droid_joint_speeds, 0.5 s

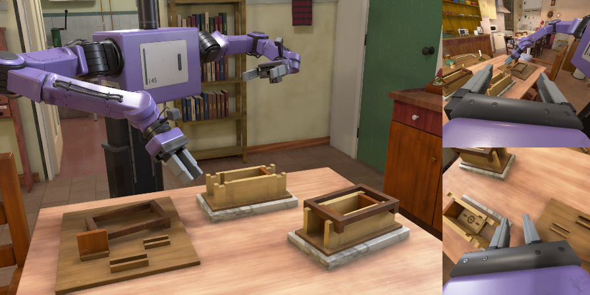R joints 102 77 60 125 30 49 46, 536 -274 935, 69 14 -71, 20 -98 1, 30. L joints 142 90 29 126 10 -54 88, 407 157 1112, 12 -99 -7, -98 -11 -17, 94. Torso joints 765. Base. Camera 1216 -881 1311, -65 69 -32, 73 68 -3

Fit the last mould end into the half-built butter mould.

[0.16, 0.52, -0.05, -0.51, 2.05, 0.00, -2.87, 0.65, 0.00, 0.00, 0.00, 0.00, 0.00, 0.00, 0.00, 0.00, 0.000, 0.000, 0.000, 0.000]
